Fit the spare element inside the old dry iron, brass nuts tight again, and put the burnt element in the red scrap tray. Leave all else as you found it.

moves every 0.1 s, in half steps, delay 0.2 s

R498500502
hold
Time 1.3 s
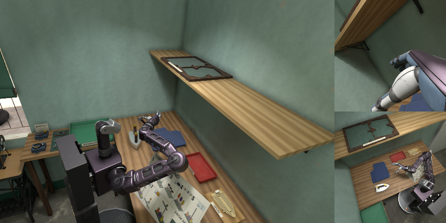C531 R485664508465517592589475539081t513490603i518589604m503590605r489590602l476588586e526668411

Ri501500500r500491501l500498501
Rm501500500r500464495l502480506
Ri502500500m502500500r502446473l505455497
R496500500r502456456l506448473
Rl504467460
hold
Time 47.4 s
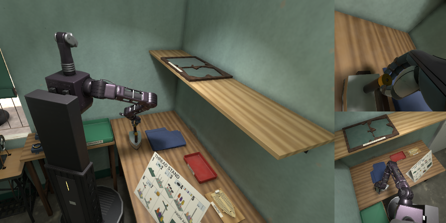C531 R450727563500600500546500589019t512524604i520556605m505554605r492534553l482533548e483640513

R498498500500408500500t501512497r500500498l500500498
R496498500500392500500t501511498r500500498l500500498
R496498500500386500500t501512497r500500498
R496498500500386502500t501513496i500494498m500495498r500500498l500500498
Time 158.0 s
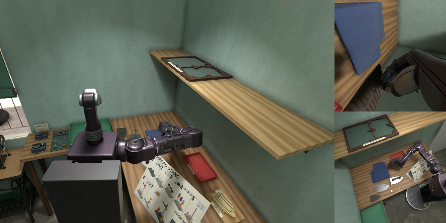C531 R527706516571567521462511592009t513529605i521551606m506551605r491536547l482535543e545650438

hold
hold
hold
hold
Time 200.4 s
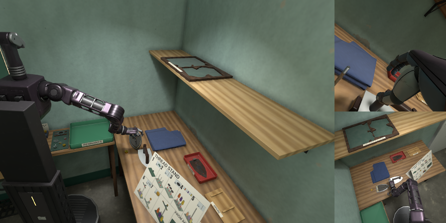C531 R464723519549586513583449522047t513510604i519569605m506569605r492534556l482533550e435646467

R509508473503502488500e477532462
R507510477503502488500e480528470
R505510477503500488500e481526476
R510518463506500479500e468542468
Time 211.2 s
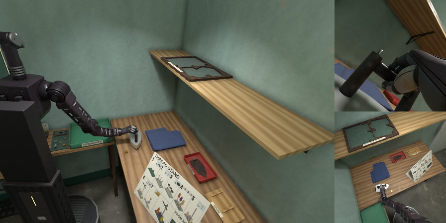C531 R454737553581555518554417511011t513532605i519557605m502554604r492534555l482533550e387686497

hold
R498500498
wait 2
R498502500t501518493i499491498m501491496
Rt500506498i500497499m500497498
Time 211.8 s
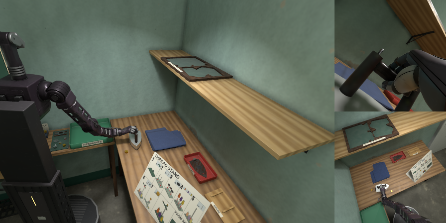C531 R454737553581555518554417511010t513533604i519557605m502554604r492534555l482533550e387686497

Rt500499500i500501500m500501500
Rt500496500i500502500m500502500
Rt500495500i500504500m500504500
R496500498t500477499i500516500m500517500
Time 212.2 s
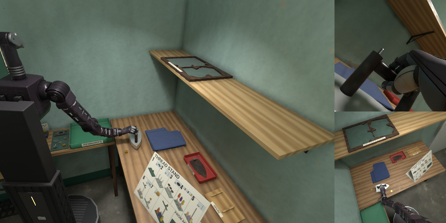C531 R454738553581555518554417511014t513531605i519560605m502556605r491535555l482533550e387686498

R486490498t500479500i501517500m501519500
R473476495t500485500i501508500m502511500r500499500
R465456492i501497500m503499500
R465438492i501493500
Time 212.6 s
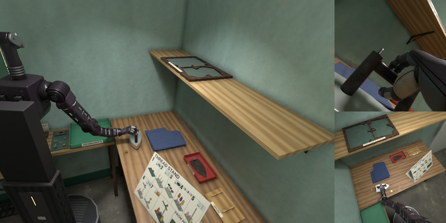C531 R452737553581556518554417511049t513512605i519575606m503572605r492534556l482533550e386688492

R477422495i500495500
R492418497
R498430500
R500448500
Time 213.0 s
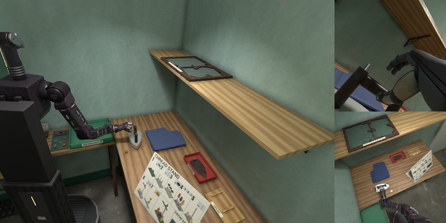C531 R447724551581556518555417511047t512509605i520569606m505569605r492533556l482533550e384691479

R498472500
hold
hold
hold
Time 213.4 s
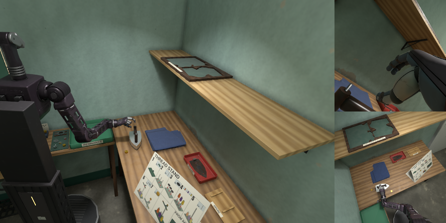C531 R447715551581556518555417511047t512509605i520569606m505569605r492533556l482533550e384691477

hold
B500499500
B504494496
B510483488
B516470480
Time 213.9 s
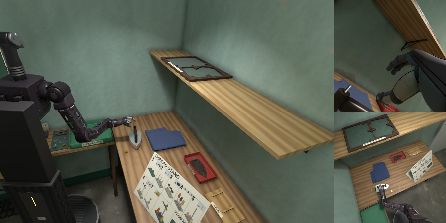C531 R447715551581555518554417511047t512509605i520569606m505569605r492533556l482533550e385691477

B522459474
B526452469
B528448466
B528446464
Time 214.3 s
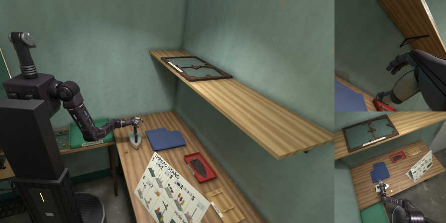C531 R471716551582555512555417507047t512509605i520569606m505569605r492533556l482533550e403691481

B527448465
B524454469
B521461474
B516471481
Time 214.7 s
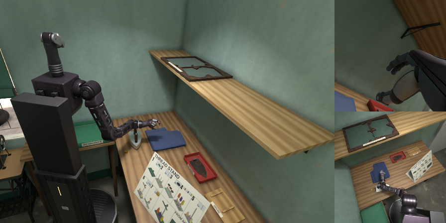C531 R503716548583556503556417501047t512509605i520569606m505569605r492533556l482533550e427691485

B510483489
hold
hold
hold
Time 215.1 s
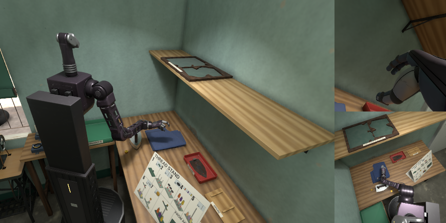C531 R514716546583556500556417499047t512509605i520569606m505569605r492533556l482533550e437691486

hold
hold
hold
hold
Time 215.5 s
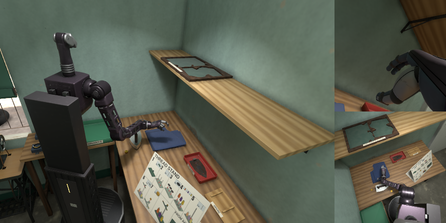C531 R513715545583555500555417499047t512509605i520569606m505569605r492533556l482533550e436691486

hold
hold
hold
hold
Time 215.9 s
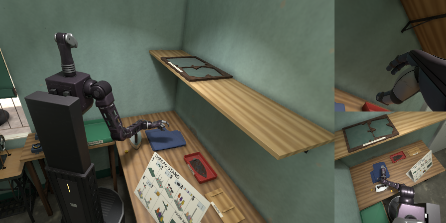C531 R513715545583555500555417499047t512509605i520569606m505569605r492533556l482533550e436691486

R498498502
R495496513502498502500
R490492531506494503500
R481486559511488505500e513496521
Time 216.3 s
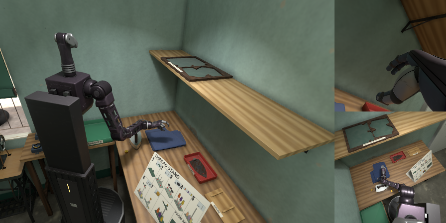C531 R513715546583556501556417499047t512509605i520569606m505569605r492533556l482533550e436691487

R470478586515482508500e520492530
R461468611520474512500e525490537
R447460633522468514500e526488547
R431450649524462515500e529484555
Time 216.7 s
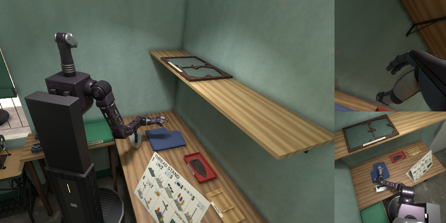C531 R508712562579559515560420497047t512509605i520569606m505569605r492533556l482533550e439690492

R414440657524456517500e533478561
R398434657522450520500e536470562
R379430653518444520500e540464566
R364428645514440518500e542456568
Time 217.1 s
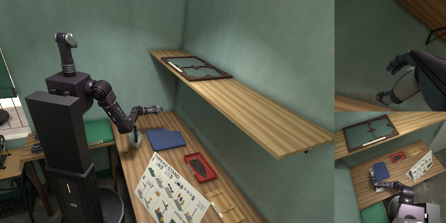C531 R492701593563563545569428504047t513509605i520569606m505569605r492533556l482533550e445686504

R354434626508438517500e544452567
R347442605500438516500e546444565
R348458578491438513500e547438561
R357476553485440510500e549430555
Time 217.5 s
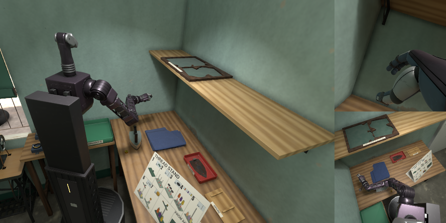C531 R464688620533565569571435528047t513509605i520569606m505569605r492533556l482533550e453677518

R372496525477444507500e550426546
R395516500470452504500e547426539
R421532479464458500500e546424533
R449544462460466499500e545424523
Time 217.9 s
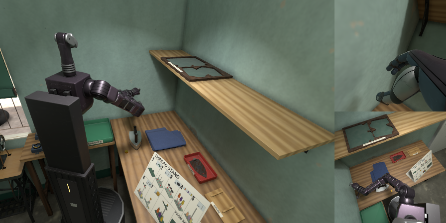C531 R437687626504576565557445560047t513509605i520569606m505569605r492533556l482533550e461663528

R474552447455474497500e542424517
R498556436455482497500e540426511
R518556427455488495500e537432504
R532552426457494495500e532436500
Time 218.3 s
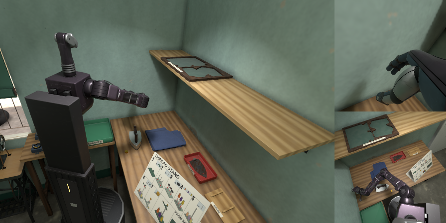C531 R431697617495591542543464583047t513509605i520569606m505569605r492533556l482533550e469649532

R538544427461500495500e528444497
R542536429463502496500e525448493
R543530435467504496500e521456491
R538522443473506497500e517464492
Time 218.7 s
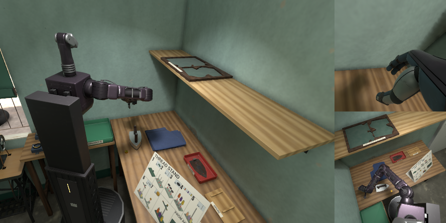C531 R439707601498599516541486590047t513509605i520569606m505569605r492533556l482533550e475638531

R529516454480506498500e511474495
R520510465486504498500e509484493
R510506481492502499500e505490495
R503502492496502498500
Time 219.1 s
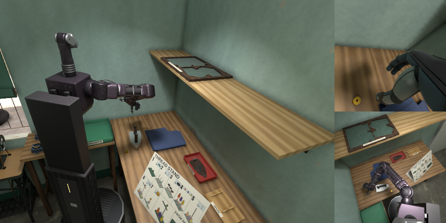C531 R446711591500600502544499590047t513509605i520569606m505569605r492533556l482533550e478632530

hold
hold
R498516498500504500500t500504500i500496500m500496500
R498538498500510500500
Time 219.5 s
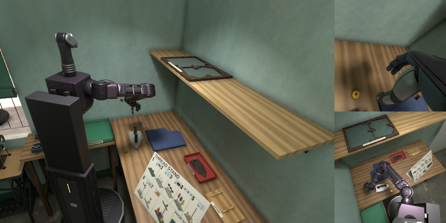C531 R446712590500600500545500589047t513509605i520569606m505569605r492533556l482533550e478632530

R496566500500516500500t500504500
R496586500500522500500t500507499i500497499m500497499r500500499l500500499e464556520
R496602500500526500500t500500499i500499500m500500501r500501500e454566522
R498608498502526500500t500499500m500500501e448572520
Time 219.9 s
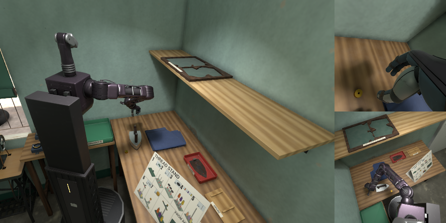C531 R446723590500600499553501585038t513514605i520564605m505565605r492533555l482533550e473639532

R498604498502526500500t500498500i500501500l501500500
R498596498502524498500
R498572498500518498500
R498550498500512500500r500499500
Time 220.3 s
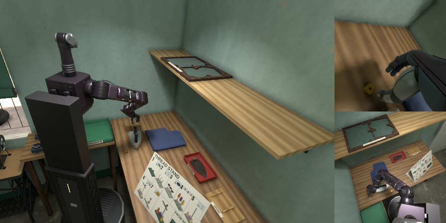C531 R446744591500600500567500574038t513514604i520564605m505565606r492534556l482533550e463654535

R498524498
R498508498
hold
hold
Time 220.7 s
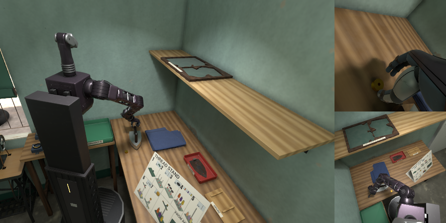C531 R446751590499600500571500570038t513514604i520564605m505565606r492533556l483533550e458659536

hold
R498512500
R498524500
R498528498
R498526498
R498522498e480512504
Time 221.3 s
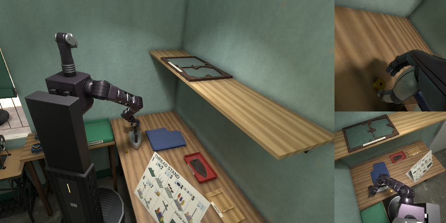C531 R446754591500600500571500570038t513514604i520564605m505565606r492533556l483533550e455661535

R500520498
R498512498
hold
hold
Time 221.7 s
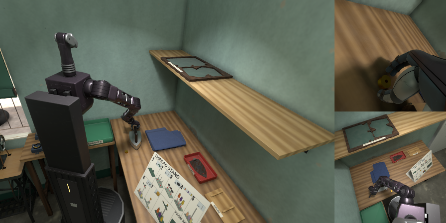C531 R446758591500600500571500570038t513514604i520564605m505565606r492533556l483533550e452663536

hold
Rt500505500i500496500m500494499
hold
Ri500496500m500494499
Rt500503500i500496500m500495500
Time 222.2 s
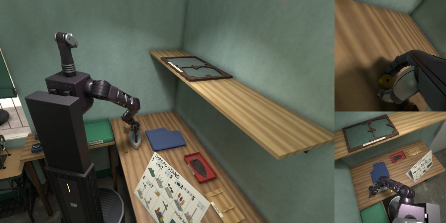C531 R446759590500600500571500570031t513517604i520562605m505561605r492533556l483533550e452664536

Rt500503500i500496500m500496500
Rt500503500i500496500m500496500
Rt500503500i500496500m500495500
Rt500504500i500496500
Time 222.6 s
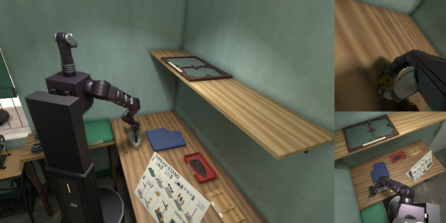C531 R446759590500600500571500570023t513521604i520557605m505555605r492533556l483533550e452663536

Rt500499500i500496500m500501500
Ri500498500
Rt500506499m500497499
Rt501512497i500498499m500494498r500500498l500500498
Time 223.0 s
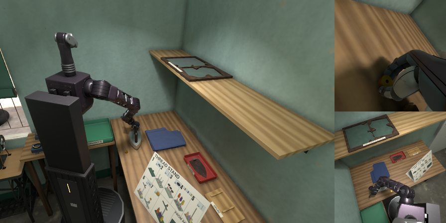C531 R446759590500600500571500570022t513520605i520554605m505555605r492533556l483533550e452663536

Rt501508498i500499499m500496499
Rt501507498i499497499m500496499r500500497l500500498
Rt500508499i499496499l500500498
Rt500509498m499495498r500500498
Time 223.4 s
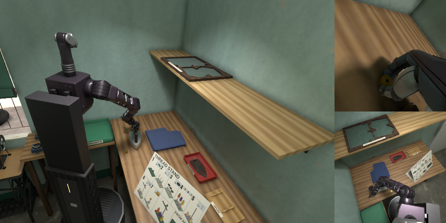C531 R446759590500600500571500570019t513522604i520555605m506554605r492533554l482533548e452663536

Rr500500498l501500498
R498496500r500500498
R498482500r500500498l500501498
R500466498500498500500
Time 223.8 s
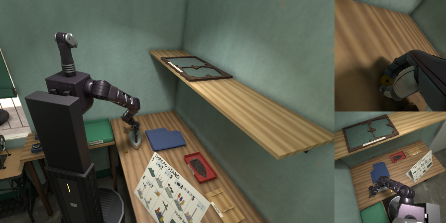C531 R446759590500600500571500570019t513523604i520554605m505553605r492533551l483533546e452663536

R500460496500484498500r500500498l500500498
R499464494500464500500
R499466492500436500500r500501498l500501499e555458485
R501466490500416500500e558450483
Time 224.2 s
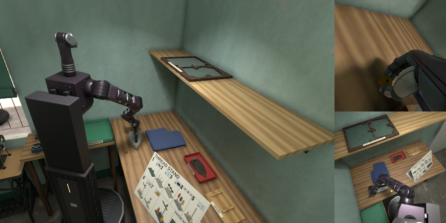C531 R446752590500600500563500578019t513523604i520555605m505553605r492533549l482533544e459658535

R501466488500404500500t500510497i499495498m500495498e556448481
R500466484500402500500t500511497i499494498m500494498r500501499e550452480
R498466482500400500500t500512497m500493498
R500468482500400500500r500501499
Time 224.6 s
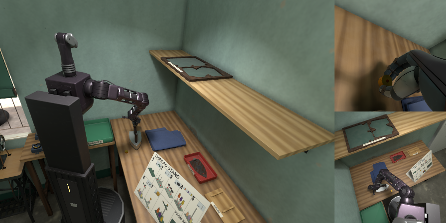C531 R447745588500600500507500600018t513523604i519554605m505553605r492534548l482535543e470649531

R502468480498400502500r499501500
R502470480498402500500
R502468480500400500500
R502468480500400500500
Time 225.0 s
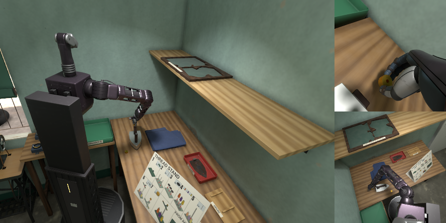C531 R447739584500600500443500582018t513523604i519554605m505553605r491535547l482535543e475643529

R502468480498402500500
R502468480498400500500
R500470480500400500500
R500470482500402500500
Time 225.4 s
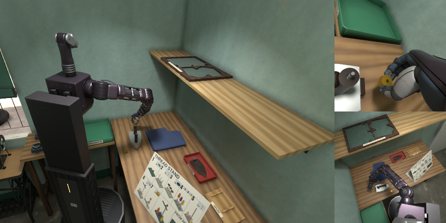C531 R448733580500600500404500527018t513523604i519554605m505553605r491535547l482535543e473641532

R500468482500400500500
R500468480498400500500
R500468480498402500500
R500468480500400500500t499512497m500493497r500501499
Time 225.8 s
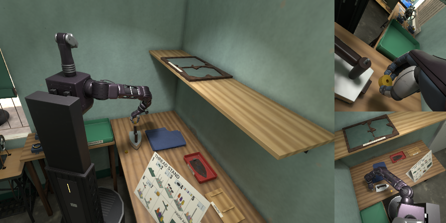C531 R448728576500600501408500461018t513523604i519554605m505553605r491535547l482535543e467640539

R498470480500400500500
R498470480500402498500
R499472478500400498500
R499476476500400498500
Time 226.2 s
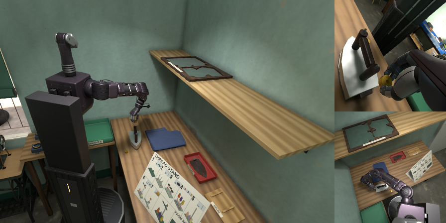C531 R449722572500600500452500412018t512523604i519554605m505553605r491536547l482535543e463635545

R501488472500402500500
R500496470500404500500e490468515
R501504472500412500500
R499508476500426498500
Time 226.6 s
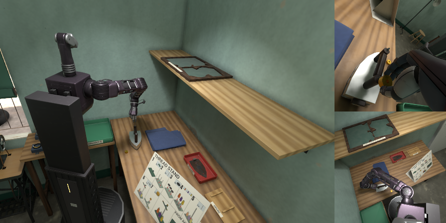C531 R450719567500600501518501402018t512523604i519554605m505553605r491536547l482535543e461629548

R500516484500454498500
R499520490500478500500
R499514494
hold
